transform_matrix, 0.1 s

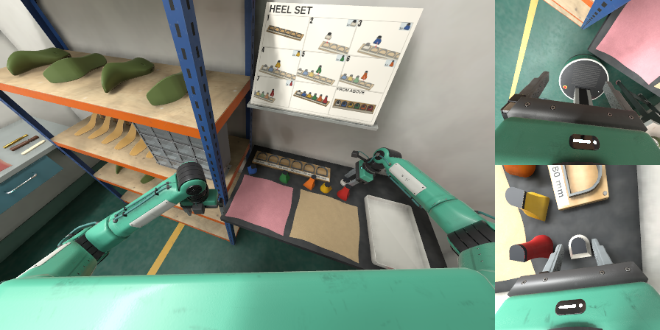R 610 -527 33, 12 29 -95, 92 -39 0, 56. L 398 145 155, 0 0 -100, 0 -100 0, 110. Base. Camera 133 -3 730, 65 -1 -76, -2 -100 0
right matrix: 0.370 0.921 0.118 0.610 0.876 -0.389 0.287 -0.527 0.310 -0.003 -0.951 0.033; gripper: 0.056
left matrix: 1.000 0.000 -0.002 0.398 0.000 -1.000 0.001 0.145 -0.002 -0.001 -1.000 0.155; gripper: 0.110
base: 0.000 0.000 0.000

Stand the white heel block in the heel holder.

right matrix: 0.368 0.921 0.125 0.610 0.875 -0.389 0.288 -0.527 0.314 0.003 -0.949 0.033; gripper: 0.016
left matrix: 1.000 0.000 -0.001 0.398 0.000 -1.000 0.000 0.145 -0.001 0.000 -1.000 0.154
